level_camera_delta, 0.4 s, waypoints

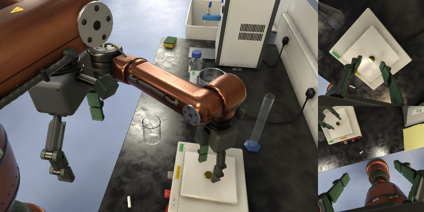R -149 367 309, 0 100 0, -17 0 -99, 138. L 139 602 425, 0 100 0, 36 0 -93, 63. Camera 745, -1 65 76, 100 1 0

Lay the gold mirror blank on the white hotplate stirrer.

R500500500500500500500 L474427506500500500507
